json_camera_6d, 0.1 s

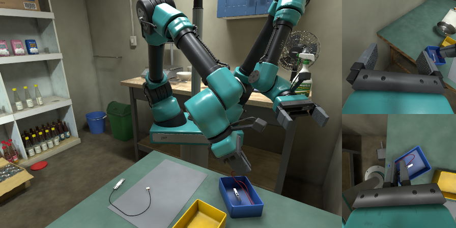R 190 142 531, 57 82 10, -33 34 -88, 9. L 396 22 588, 4 62 -78, -100 9 1, 94. Camera 416, -2 -93 -35
{"right": {"position": [0.190, 0.142, 0.531], "rotation": [0.755, -0.463, -0.465, -0.334, 0.340, -0.879], "gripper": 0.009}, "left": {"position": [0.396, 0.022, 0.588], "rotation": [-0.075, -0.778, -0.624, -0.996, 0.086, 0.013], "gripper": 0.094}}

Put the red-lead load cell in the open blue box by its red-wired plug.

{"right": {"position": [0.190, 0.146, 0.562], "rotation": [0.755, -0.462, -0.465, -0.332, 0.342, -0.879], "gripper": 0.000}, "left": {"position": [0.396, 0.022, 0.588], "rotation": [-0.076, -0.777, -0.624, -0.996, 0.087, 0.012], "gripper": 0.094}}
